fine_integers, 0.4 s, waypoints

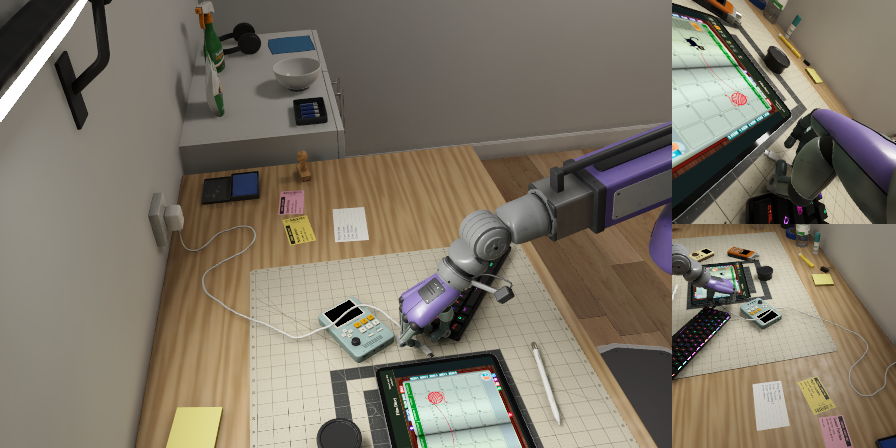R 400 521 17, 3 -3 -100, 48 88 -1, 6, tips 18 30 104, 18 66 105, 7 36 87, -9 32 78, -18 32 70. Camera 56 1143 821, 52 -61 -60, -78 -62 -5
39995,52085,1673,7626,30100,-350,559,1799,3013,10420,1798,6553,10514,658,3591,8675,-879,3153,7845,-1828,3231,7021

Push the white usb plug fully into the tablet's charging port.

40077,52262,-88,7130,30303,-807,573,1790,2998,10421,1776,6585,10520,655,3607,8701,-880,3138,7813,-1839,3279,7005
